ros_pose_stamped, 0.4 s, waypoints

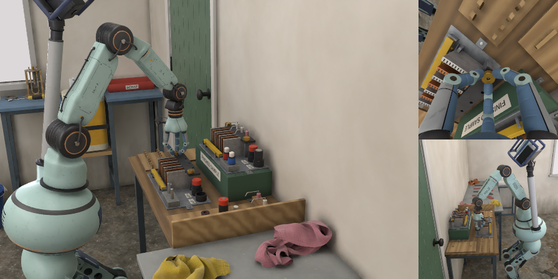R 389 164 88, -1 1 -100, 99 17 0, 19, tips 0 -17 146, 16 8 146, -16 9 146. Base. Camera -87 -1645 782, 31 89 -33, 94 -33 -1
pose: {position: {x: 0.3893, y: 0.1635, z: 0.0880}, orientation: {x: -0.643, y: -0.766, z: 0.000, w: 0.004}}
gripper: {position: 0.0192}
thumb: {thumb_x: 0.0000, thumb_y: -0.0171, thumb_z: 0.1464}
index: {index_x: 0.0156, index_y: 0.0082, index_z: 0.1463}
middle: {middle_x: -0.0156, middle_y: 0.0091, middle_z: 0.1460}
base: {forward: 0.0000, left: 0.0000, turn_left: 0.000}

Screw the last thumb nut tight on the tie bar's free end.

pose: {position: {x: 0.3901, y: 0.1634, z: 0.0879}, orientation: {x: -0.904, y: -0.427, z: 0.002, w: 0.001}}
gripper: {position: 0.0045}
thumb: {thumb_x: 0.0000, thumb_y: -0.0056, thumb_z: 0.1412}
index: {index_x: 0.0016, index_y: 0.0036, index_z: 0.1400}
middle: {middle_x: -0.0034, middle_y: 0.0006, middle_z: 0.1391}
